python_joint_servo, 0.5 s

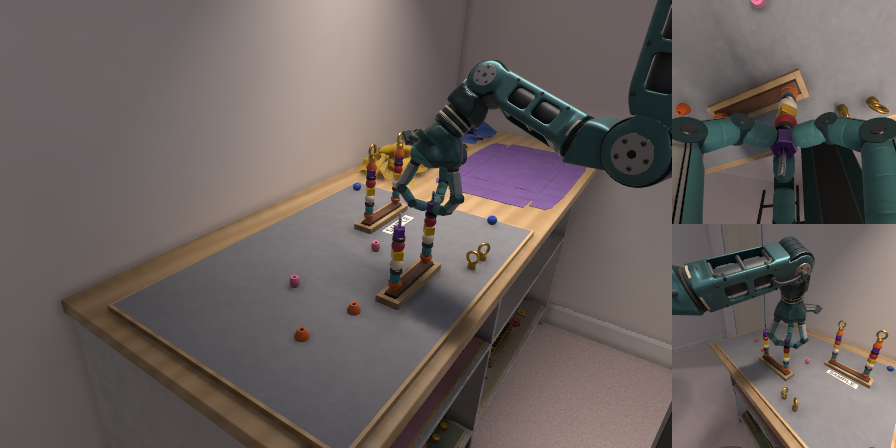R joints 18 -6 113 35 -83 130, 381 -23 141, -1 7 -100, -81 -59 -4, 15, tips 0 -16 135, 14 8 136, -14 8 136. Torso joints 836. Base. Camera 52 737 510, 52 -73 -44, -81 -59 2
arm.servo_j([0.319, -0.108, 1.967, 0.614, -1.443, 2.269])
arm.gripper.move(0.015)
arm.move_thumb(0.000, -0.016, 0.135)
arm.move_index(0.014, 0.008, 0.136)
arm.move_middle(-0.014, 0.008, 0.136)
torso.move(0.836)
base.move(0.000, 0.000, 0.000)

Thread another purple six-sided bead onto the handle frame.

arm.servo_j([0.319, -0.109, 1.965, 0.614, -1.437, 2.265])
arm.gripper.move(0.014)
